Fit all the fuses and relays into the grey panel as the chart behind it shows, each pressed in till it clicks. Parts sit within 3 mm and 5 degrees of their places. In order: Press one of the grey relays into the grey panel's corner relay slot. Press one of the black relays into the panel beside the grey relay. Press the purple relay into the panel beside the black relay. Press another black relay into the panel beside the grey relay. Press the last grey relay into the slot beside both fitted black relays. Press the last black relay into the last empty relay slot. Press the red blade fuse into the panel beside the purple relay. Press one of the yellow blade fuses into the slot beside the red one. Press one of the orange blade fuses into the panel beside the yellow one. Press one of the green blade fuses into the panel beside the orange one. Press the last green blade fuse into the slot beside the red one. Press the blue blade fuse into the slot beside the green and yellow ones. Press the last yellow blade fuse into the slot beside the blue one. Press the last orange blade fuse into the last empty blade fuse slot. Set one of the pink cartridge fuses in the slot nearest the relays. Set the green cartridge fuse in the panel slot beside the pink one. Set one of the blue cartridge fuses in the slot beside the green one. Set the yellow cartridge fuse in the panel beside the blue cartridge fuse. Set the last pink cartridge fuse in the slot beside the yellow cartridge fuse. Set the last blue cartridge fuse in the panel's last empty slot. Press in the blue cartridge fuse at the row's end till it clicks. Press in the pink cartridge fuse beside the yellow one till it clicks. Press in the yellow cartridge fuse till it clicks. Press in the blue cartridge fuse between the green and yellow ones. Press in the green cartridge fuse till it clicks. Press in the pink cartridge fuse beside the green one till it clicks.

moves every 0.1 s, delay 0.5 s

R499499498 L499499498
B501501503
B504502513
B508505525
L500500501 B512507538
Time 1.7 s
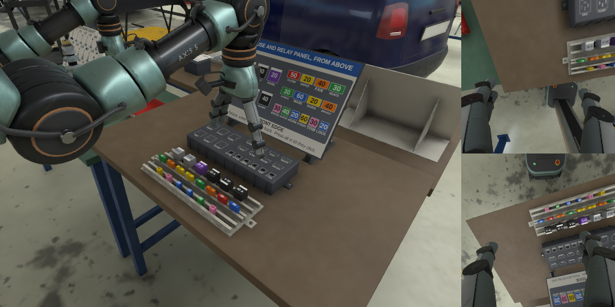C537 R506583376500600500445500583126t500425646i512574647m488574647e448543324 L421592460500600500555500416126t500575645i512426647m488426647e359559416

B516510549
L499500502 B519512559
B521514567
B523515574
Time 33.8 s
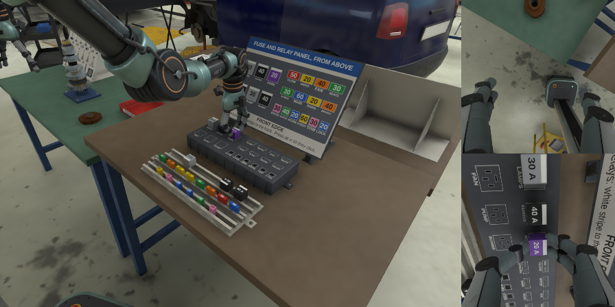C537 R507629454504600504568494573021t500480644i512519646m488519646e466556383 L321592499500600500595500470126t500575645i512426647m488426647e300559426

Rt500498500i500502500m500502500
Rt500497500i500503500m500503500
Rt500496500i500503500m500503500
R500499499t500495501i500505500m500505500
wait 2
Rt500498500
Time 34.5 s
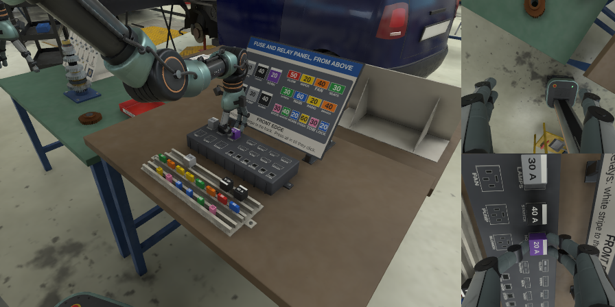C537 R507629454504600504568494573027t500478644i512522646m488522647e466556383 L321592499500600500595500470126t500575645i512426647m488426647e300559426

hold
R499498499t500499500
R499496498
R499489496
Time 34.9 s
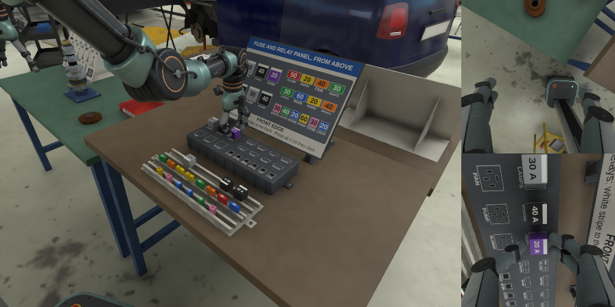C537 R507629454504600504568494573036t500473645i512526646m488526647e466556383 L321592499500600500595500470126t500575645i512426647m488426647e300559426

R499482492
R498481475
R496484457
R495491446500501501500
R494496442
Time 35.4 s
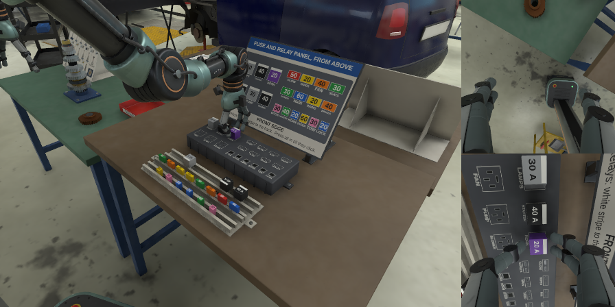C537 R507628454504600504568494573038t500472645i512527646m488527647e467556382 L321592499500600500595500470126t500575645i512426647m488426647e300559426

R494500441
R494501442
R494504444
R494509447
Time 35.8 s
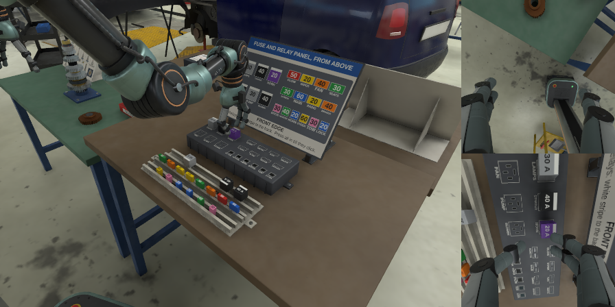C537 R506621442505600504568494573038t500472645i512527646m488527647e470561364 L321592499500600500595500470126t500575645i512426647m488426647e300559426

R495515457
R496519467500501501500
R497517481
R499512493
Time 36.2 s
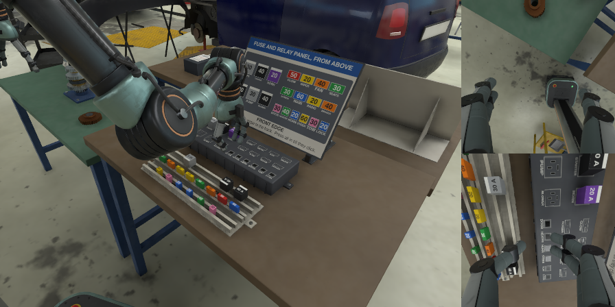C537 R503621418504600504568494573038t500472645i512527646m488527647e477558336 L321592499500600500595500470126t500575645i512426647m488426647e300559426

R499506499
hold
hold
hold
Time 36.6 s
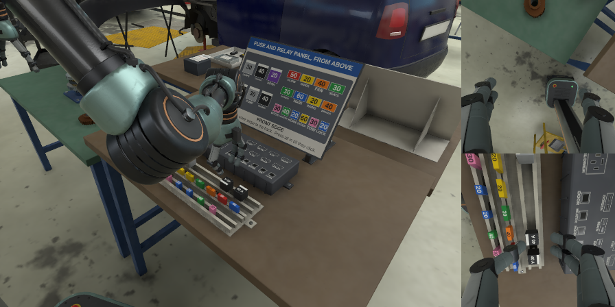C537 R501628401504600504569495572038t500472645i512527646m488527647e479552323 L321592499500600500595500470126t500575645i512426647m488426647e300559426

R500503498500499500500
R500508498
R499512499
R499513500
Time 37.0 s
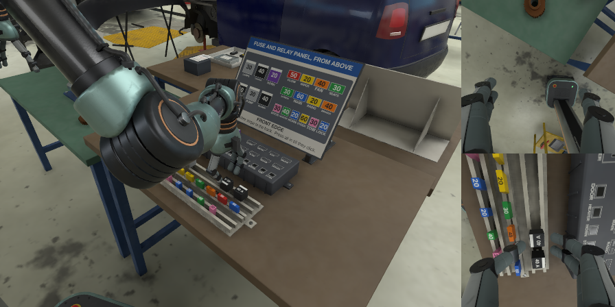C537 R501630401504600504569495572038t500472645i512527646m488527647e478553324 L321592499500600500595500470126t500575645i512426647m488426647e300559426

R499511500
R500506499
hold
hold
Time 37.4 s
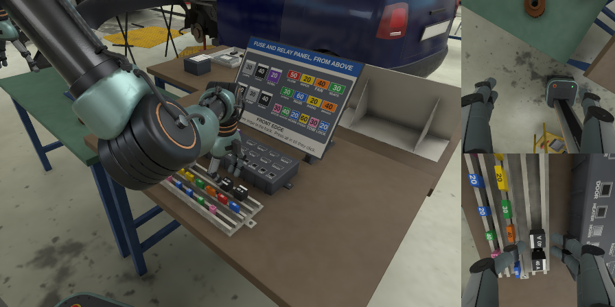C537 R501633400503600504569495573038t500472645i512527646m488527647e476555324 L321592499500600500595500470126t500575645i512426647m488426647e300559426

hold
Rt500505500i500495500m500495500
hold
Rm500495500
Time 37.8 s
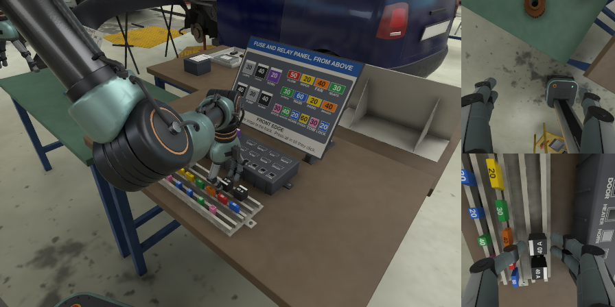C537 R501637401503600504569495573038t500472645i512527646m488527647e474557326 L321592499500600500595500470126t500575645i512426647m488426647e300559426

Rt500504500i500495500m500495500
Rt500504500m500495500
Rt500504500i500495500m500495500
Rt500501500i500499500m500499500
Rt500513495i500491497m500490496
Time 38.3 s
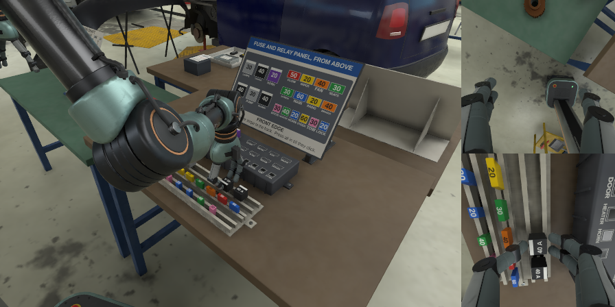C537 R501637401503600504569495573029t500476645i512523646m488522647e474557326 L321592499500600500595500470126t500575645i512426647m488426647e300559426

Rt500525489i500482493m500481492
Rt500532483i500475489m500474489
R499494500m500475489
R499485500t500531483i500475489m500474488
R497476506500493500500t500531484
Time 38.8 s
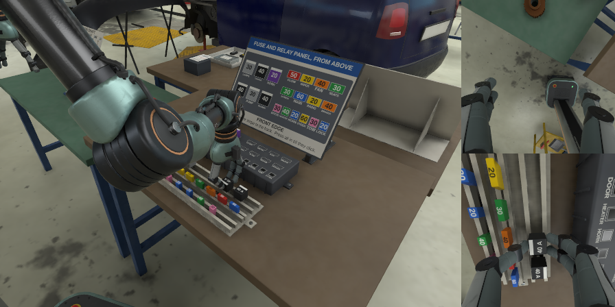C537 R501637401503600504569495573024t500478645i512520647m488520647e474557326 L321592499500600500595500470126t500575645i512426647m488426647e300559426

R492471518500482500500t500530484
R488473529500470500500
R487482532500461500500
R488490531500457500500
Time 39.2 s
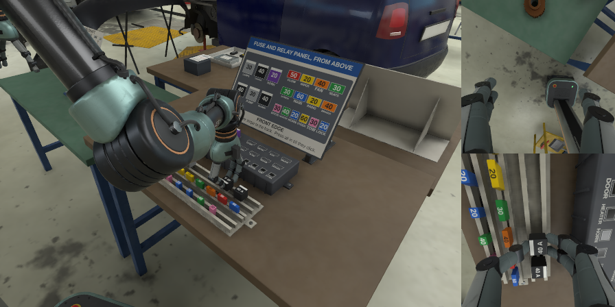C537 R501634401504600504569495573021t500481644i512519646m488519646e475555325 L321592499500600500595500470126t500575645i512426647m488426647e300559426

R488494528500455500500
R489496525500454500500
R490498524500455500500
R491499523500455500500
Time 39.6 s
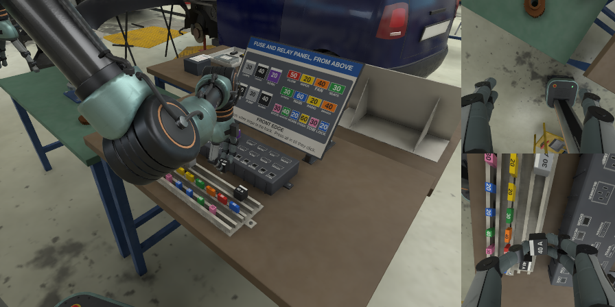C537 R497624411502600505535495594021t500481644i512519646m488519646e475558332 L321592499500600500595500470126t500575645i512426647m488426647e300559426

R490499523500454500500
R490499523500454500500
R491498523501455499500
R491498522501455499500
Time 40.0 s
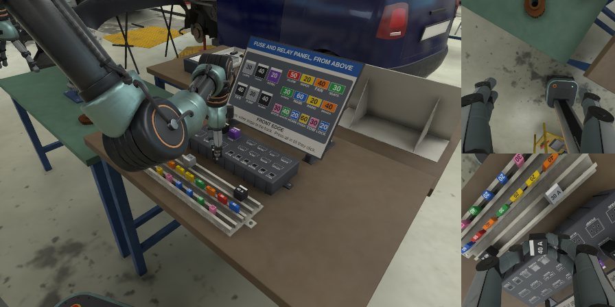C537 R493623423498600505471495596021t500481644i512519646m488519646e469563344 L321592499500600500595500470126t500575645i512426647m488426647e300559426

R490499522500455500500
R490499524500455500500
R490498525500455500500
R489498527500454500500
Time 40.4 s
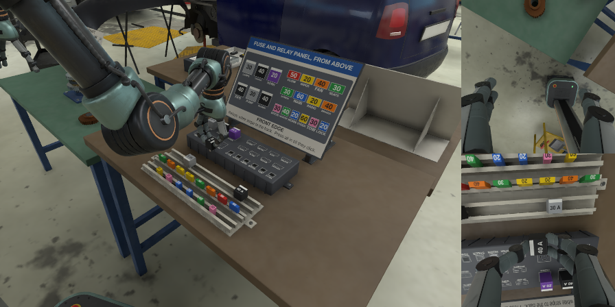C537 R489623433496600503418495557021t500481644i512519646m488519646e464566356 L321592499500600500595500470126t500575645i512426647m488426647e300559426

R488499528501454499500
R488499529501457499500
R488500530500461500500
R490501523500473500500
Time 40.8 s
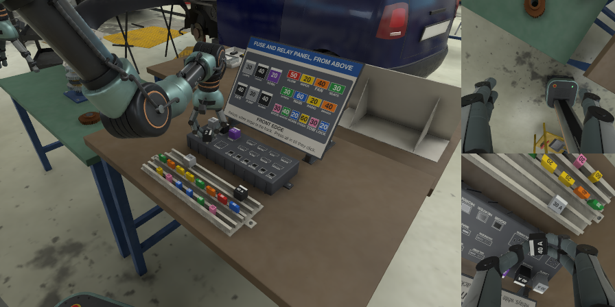C537 R485623443494600499400494494021t500481644i512519646m488519646e459565370 L321592499500600500595500470126t500575645i512426647m488426647e300559426

R494503513501485500500
R498503504
hold
hold
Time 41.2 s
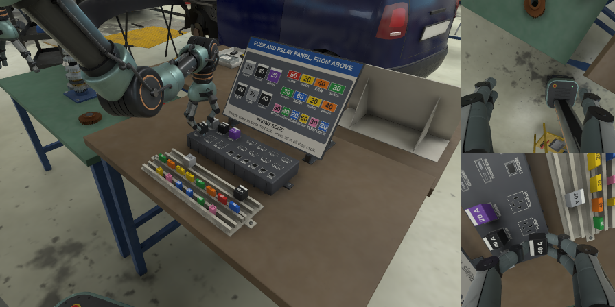C537 R480623456496600496422494438021t500481644i512519646m488519646e454561384 L321592499500600500595500470126t500575645i512426647m488426647e300559426

R500499498500500500500
hold
R500500499
R500502499
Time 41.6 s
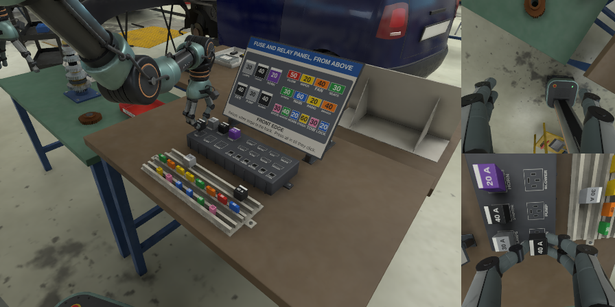C537 R479624460496600496431495428021t500481644i512519646m488519646e452559388 L321592499500600500595500470126t500575645i512426647m488426647e300559426

R500504499500499500500
R500504499
R500504499
R500505499
R500504499
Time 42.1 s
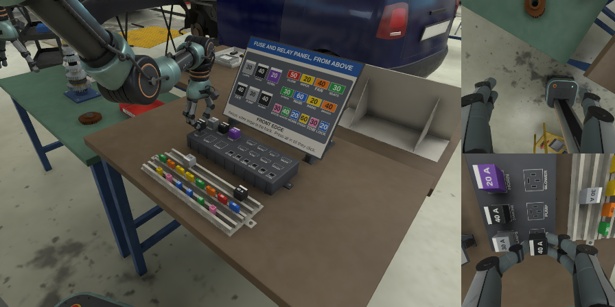C537 R479625460496600496431495428021t500481644i512519646m488519646e452559388 L321592499500600500595500470126t500575645i512426647m488426647e300559426

hold
hold
R500505499
R500509498
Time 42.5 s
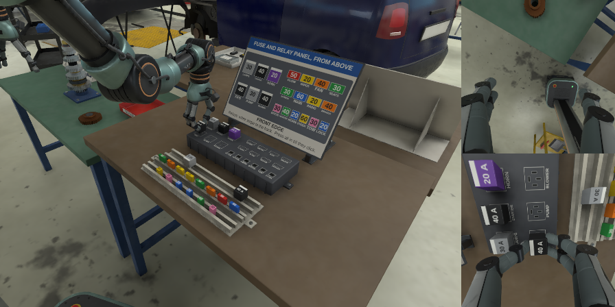C537 R479627460496600496432494427021t500481644i512519646m488519646e452559388 L321592499500600500595500470126t500575645i512426647m488426647e300559426

R500511498
R500512497
R500512497
R500508498
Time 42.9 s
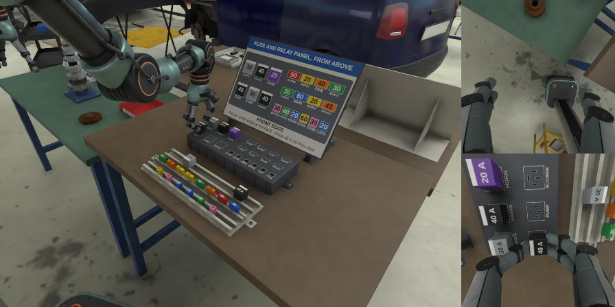C537 R479627460496600496432495427021t500481644i512519646m488519646e452559389 L321592499500600500595500470126t500575645i512426647m488426647e300559426

R500504498
R500500499
R500498499
R500497499
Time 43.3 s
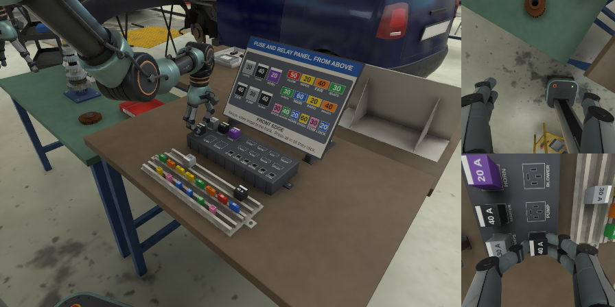C537 R479629460497600497432495427021t500481644i512519646m488519646e452558389 L321592498500600500595500470126t500575645i512426647m488426647e300559426

R500496499
hold
hold
Rt500516494i500487496m500486496
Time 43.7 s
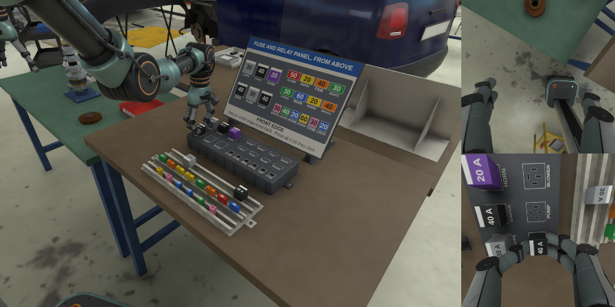C537 R479629460496600496432494427021t500481644i512519646m488519646e452559389 L321592499500600500595500470126t500575645i512426647m488426647e300559426

R500497499t500500499i500499500m500499500
Rt500499500i500501500m500501500
Rt500498500i500502500m500502500
Rt500497500i500503500m500503500
Rt500495500i500505499m500505499
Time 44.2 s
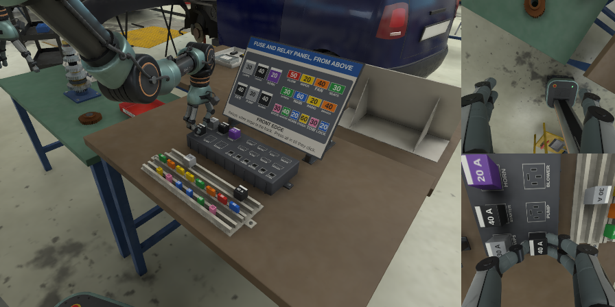C537 R479629460496600496432494427022t500481644i512520646m488519646e452559388 L321592499500600500595500470126t500575645i512426647m488426647e300559426

Rt500495500m500505499
Rt500496501i500503500m500504500
hold
Ri500501501
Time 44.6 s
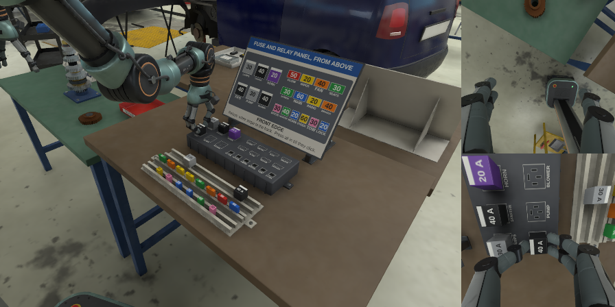C537 R479628460496600496432495427028t500477645i512523647m488522647e452559388 L321592499500600500595500470126t500575645i512426647m488426647e300559426

hold
R500499499
R500494498
R499486496
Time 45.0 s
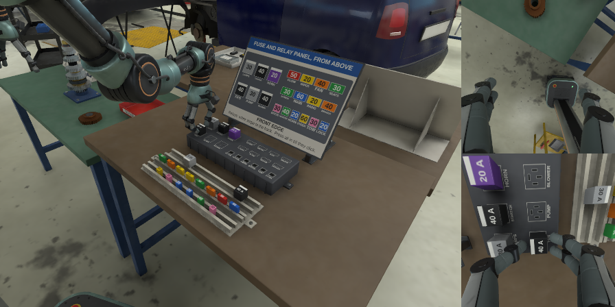C537 R479628460496600496432495427038t500472646i512527647m488527647e452559388 L321592499500600500595500470126t500575645i512426647m488426647e300559426

R498479487
R495474473
R493478459
R491488452
R491500450
R491511450
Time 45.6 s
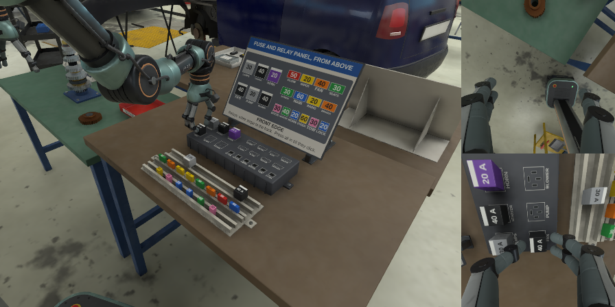C537 R479625459496600496432495427038t500472646i512527647m488527647e452561386 L321592499500600500595500470126t500575645i512426647m488426647e300559426

R493519460
R495526472
R498524487500501500500
R499518494
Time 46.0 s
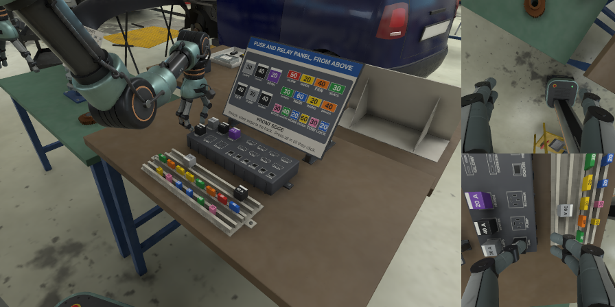C537 R475618442497600497432496427038t500472646i512527647m488527647e451568366 L321592499500600500595500470126t500575645i512426647m488426647e300559426

R499508499
R500503499
hold
hold
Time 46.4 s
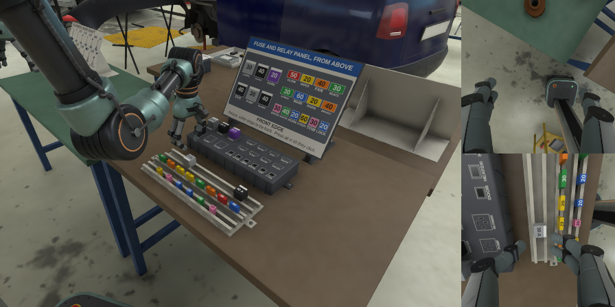C537 R473627428496600496432495427038t500472646i512527647m488527647e450571354 L321592499500600500595500470126t500575645i512426647m488426647e300559426

hold
R500503499
R500508498500501500500
R500512498
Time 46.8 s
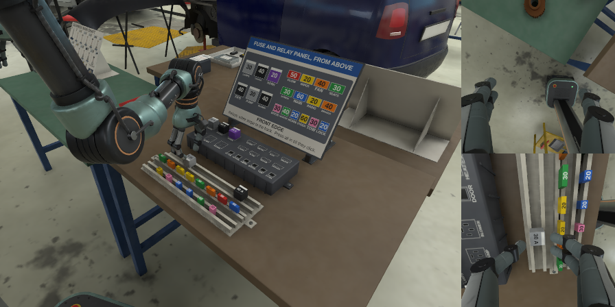C537 R472630428496600496431495428038t500472646i512527647m488527647e450571354 L321592499500600500595500470126t500575645i512426647m488426647e300559426

R500513498
R500510499
R500506499
hold
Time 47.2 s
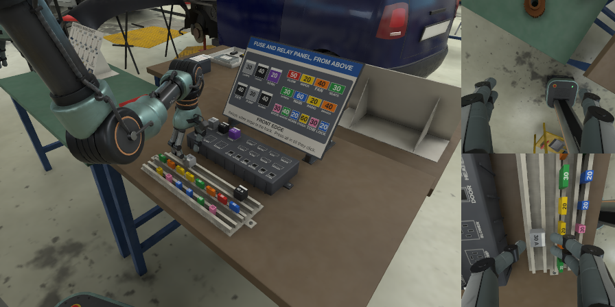C537 R472632427496600496431495428038t500472646i512527647m488527647e449571354 L321592499500600500595500470126t500575645i512426647m488426647e300559426

hold
hold
Rt500505500i500494500m500495500
hold
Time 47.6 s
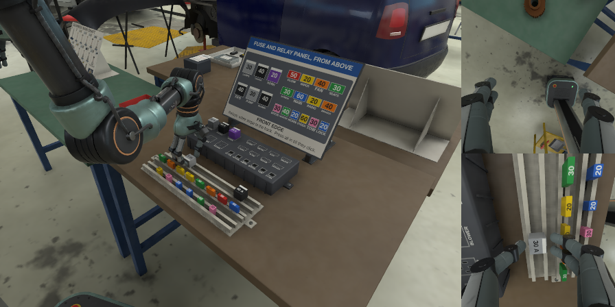C537 R473637427496600496431495428038t500472646i512527647m488527647e449571354 L321592499500600500595500470126t500575645i512426647m488426647e300559426

Rt500505500i500494500m500495500
Rt500505500i500494500m500495500
Rt500505500i500494500m500495500
Rt500501500i500499500m500495500
Rt500507498i500494498m500495499
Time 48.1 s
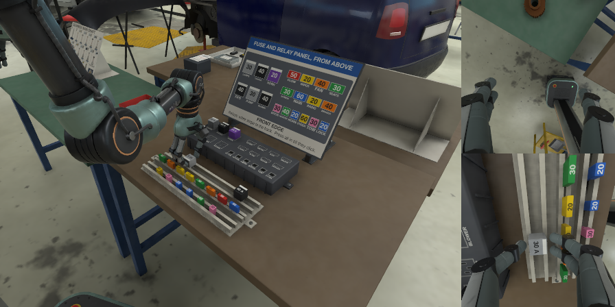C537 R473637427496600496431495428032t500475646i512523647m488524647e449571354 L321592499500600500595500470126t500575645i512426647m488426647e300559426

R500500499t500520492i500485494m500486495
Rt500531484i500476489m500478490
Rt500533482i500474488m500475489
R500494500i500473488
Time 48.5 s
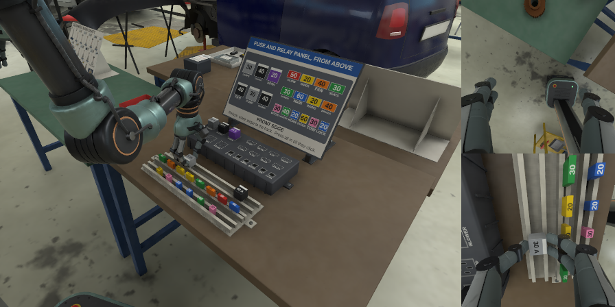C537 R472637427496600496431495428025t500478646i512520647m488520647e449571354 L321592499500600500595500470126t500575645i512426647m488426647e300559426

R500486499m500475489
R501478502500506500500
R504473506500517500500
R507475509500528500500
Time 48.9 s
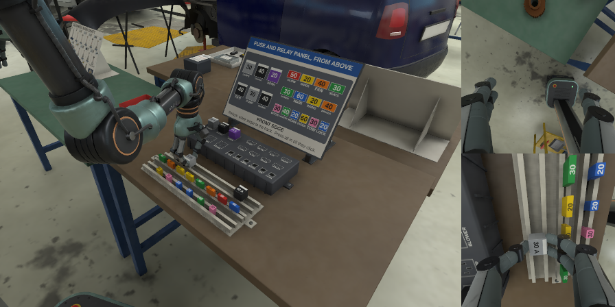C537 R473637427496600496431495428022t500480645i512519646m488519646e449571354 L321592499500600500595500470126t500575645i512426647m488426647e300559426

R507482510500537500500
R507490510500542500500
R507493510500544500500
R506495509500544500500
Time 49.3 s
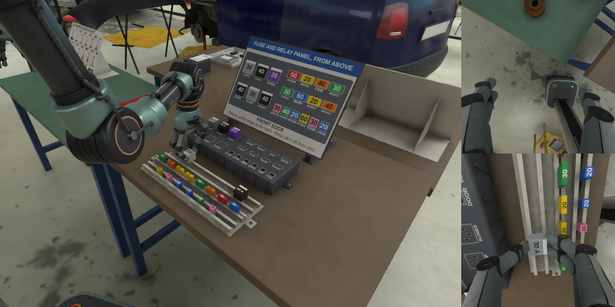C537 R473629428496600497423495436021t500481645i512519646m488519646e451570355 L321592499500600500595500470126t500575645i512426647m488426647e300559426

R506496510500545500500
R506498509500544500500
R506498508501543500500
R505498508501543500500
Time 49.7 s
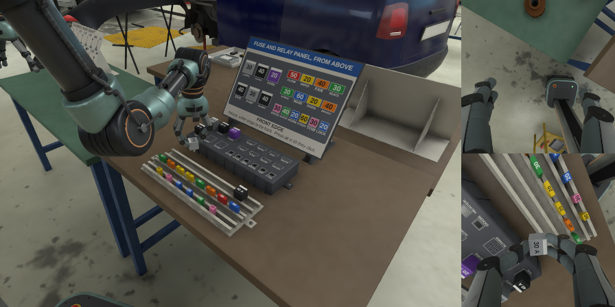C537 R476624433495600499401495488021t500481645i512519646m488519646e454569358 L321592499500600500595500470126t500575645i512426647m488426647e300559426

R505499508500544500500
R505499509500544500500
R506499509500544500500
R506499509501544500500
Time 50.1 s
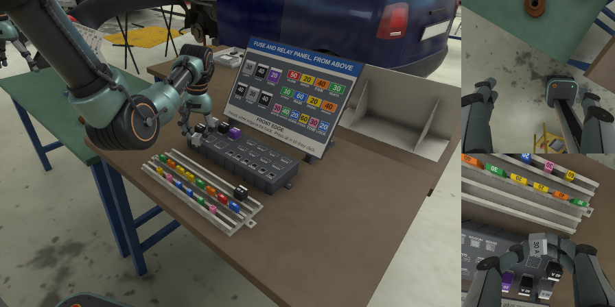C537 R479623437496600503414495551021t500481645i512519646m488519646e456568361 L321592499500600500595500470126t500575645i512426647m488426647e300559426

R506498509501545500500
R506498510500545500500
R506499511500545500500
R507500512500544500500
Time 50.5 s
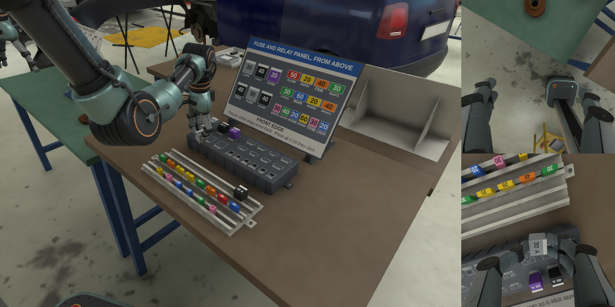C537 R481623441498600504454495589021t500481645i512519646m488519646e456568363 L321592499500600500595500470126t500575645i512426647m488426647e300559426

R508500513500542500500
R507501512500534500500
R505503507500520499500
R502503502501508499500
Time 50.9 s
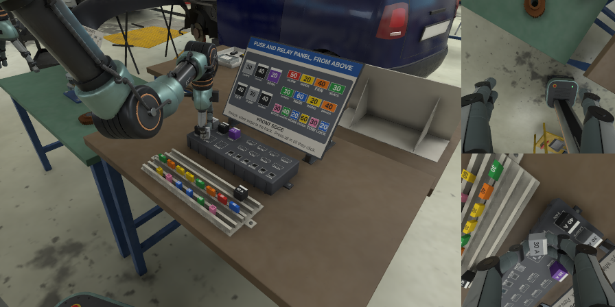C537 R484623446501600505526495596021t500481645i512519646m488519646e456566369 L321592499500600500595500470126t500575645i512426647m488426647e300559426

R500501500501502500500
hold
hold
hold
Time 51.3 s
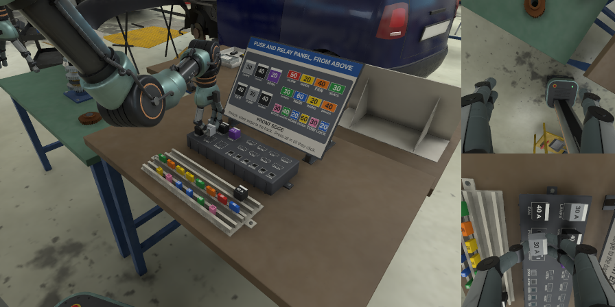C537 R487624451503600503567495574021t500481645i512519646m488519646e456564375 L321592499500600500595500470126t500575645i512426647m488426647e300559426

R500501498500501499500
R500503498
R499504498500501499500m500474488
R500504499
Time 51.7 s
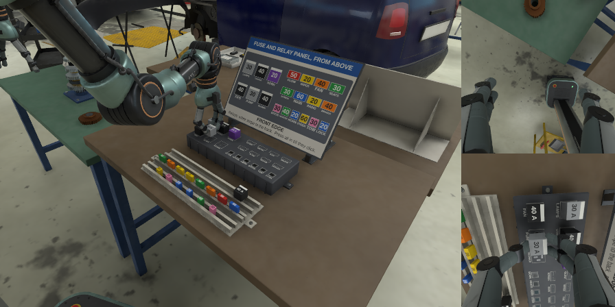C537 R487625452503600504569495572021t500481645i512519646m488519646e456564375 L321592499500600500595500470126t500575645i512426647m488426647e300559426

R500504499
R500504499
hold
R500502498
hold
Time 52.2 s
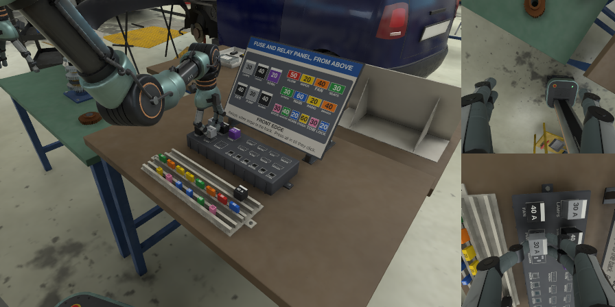C537 R487626451505600504570494571021t500480645i512519646m488519646e455565375 L321592499500600500595500470126t500575645i512426647m488426647e300559426

hold
R500505498
R500509498
R500511497
